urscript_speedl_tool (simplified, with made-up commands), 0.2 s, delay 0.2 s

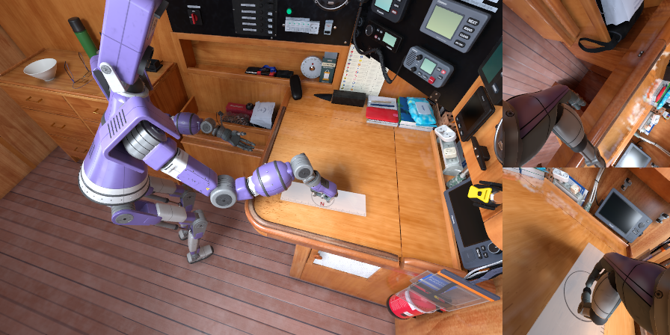R 239 861 509, 0 100 0, 97 0 -23, 4, tips 18 33 106, 18 60 108, 7 45 63, -10 43 56. L -66 881 874, 85 -19 -49, -32 -93 -19, 96, tips 15 12 123, 21 -106 124, 4 -106 125, -13 -107 121. Camera 958, -5 78 62, 100 6 0

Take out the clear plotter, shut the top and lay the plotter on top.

right: speedl(in_tool([0.020, 0.004, 0.051, 0.00, 0.00, 0.00]), a=5)
right: rq_move(254)
right: set_thumb([0.000, 0.000, 0.000])
right: set_index([0.000, 0.000, 0.000])
right: set_middle([0.000, 0.000, 0.000])
right: set_ring([0.000, 0.000, 0.000])
left: speedl(in_tool([0.000, 0.000, 0.000, 0.00, 0.00, 0.00]), a=5)
left: rq_move(1)
left: set_thumb([0.000, 0.000, 0.000])
left: set_index([0.000, 0.000, 0.000])
left: set_middle([0.000, 0.000, 0.000])
left: set_ring([0.000, 0.000, 0.000])
